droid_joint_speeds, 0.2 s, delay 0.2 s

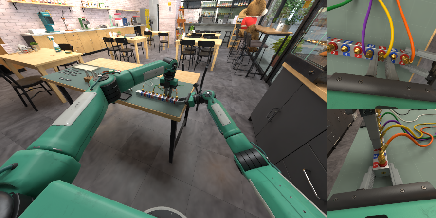R joints 57 4 -36 57 -91 65 -60, 767 90 20, 12 92 -38, 99 -13 0, 35. L joints 93 18 -89 53 -90 93 27, 775 160 56, 0 1 -100, -14 -99 -1, 18. Torso joints 472. Camera 139 23 470, 74 20 -64, 26 -97 0

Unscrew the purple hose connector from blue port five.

[0.00, 0.00, 0.00, 0.00, 0.00, 0.00, 0.00, 0.78, 0.01, 0.10, 0.01, 0.00, 0.01, 0.02, -0.11, 0.84, 0.000]
